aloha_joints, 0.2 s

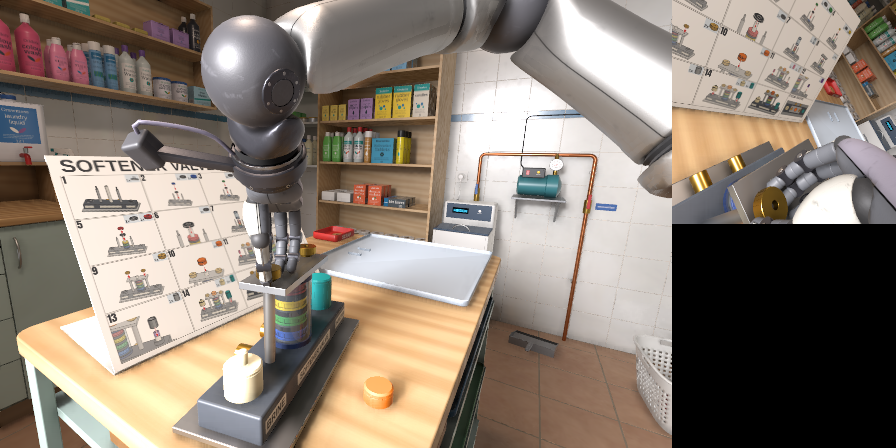R joints 136 17 54 106 -79 -88 132, 467 -57 151, 0 0 -100, 51 -86 0, 19, tips 12 22 105, 18 55 105, 4 54 105, -11 50 102. Torso joints 725. Base. Camera 232 201 271, 50 -85 -19, -86 -51 3
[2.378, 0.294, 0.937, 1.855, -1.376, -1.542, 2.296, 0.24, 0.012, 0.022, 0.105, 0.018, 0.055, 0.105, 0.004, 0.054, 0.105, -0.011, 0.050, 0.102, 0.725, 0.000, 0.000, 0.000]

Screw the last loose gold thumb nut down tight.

[2.365, 0.255, 0.929, 1.794, -1.314, -1.589, 2.367, 0.26, 0.013, 0.021, 0.105, 0.018, 0.057, 0.105, 0.004, 0.055, 0.105, -0.011, 0.052, 0.102, 0.725, 0.000, 0.000, 0.000]
